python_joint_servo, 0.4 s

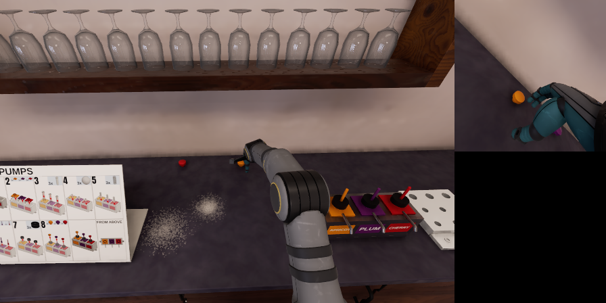R joints -4 45 1 74 -17 19 21, 679 47 62, 10 0 -99, 99 -5 10, 54, tips 13 6 104, 18 73 105, 3 73 106. Torso joints 578. Base. Camera 26 155 662, 78 -3 -63, -4 -100 0
arm.servo_j([-0.076, 0.784, 0.009, 1.299, -0.294, 0.326, 0.374])
arm.gripper.move(0.054)
arm.move_thumb(0.013, 0.006, 0.104)
arm.move_index(0.018, 0.073, 0.105)
arm.move_middle(0.003, 0.073, 0.106)
torso.move(0.578)
base.move(0.000, 0.000, 0.000)

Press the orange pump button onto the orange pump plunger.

arm.servo_j([-0.070, 0.846, 0.025, 1.189, -0.288, 0.375, 0.358])
arm.gripper.move(0.050)
arm.move_thumb(0.013, 0.009, 0.104)
arm.move_index(0.018, 0.070, 0.105)
arm.move_middle(0.003, 0.071, 0.106)
